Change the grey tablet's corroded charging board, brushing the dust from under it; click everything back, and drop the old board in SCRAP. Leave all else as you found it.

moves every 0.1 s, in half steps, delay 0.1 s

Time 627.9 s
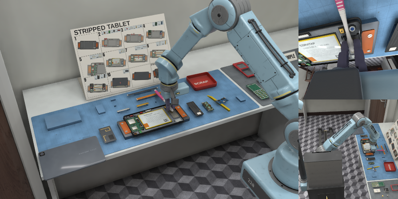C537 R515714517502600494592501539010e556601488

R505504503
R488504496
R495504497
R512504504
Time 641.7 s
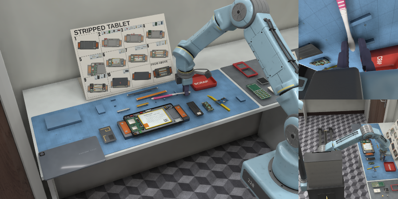C537 R535719548506600501481500598019e577612509

R501478498500502500496
R505464498502514501500
R509456496503530499500
R514466494501548498500
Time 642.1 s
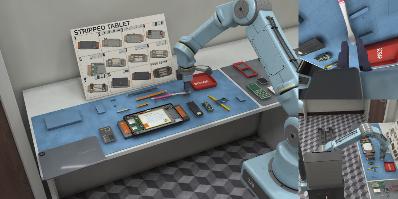C537 R537711548506600501492499600015e578607506

R519484494501560498500
R523496494503566499500
R522498493504568497500e497488489
R520500492504568497500
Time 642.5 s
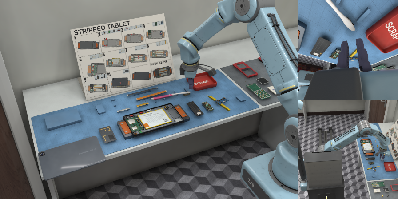C537 R541709547507600500534498594015e578604504

R522502493503566499500
R522500493503568499500
R522500493504568497500
R520500492502566496500
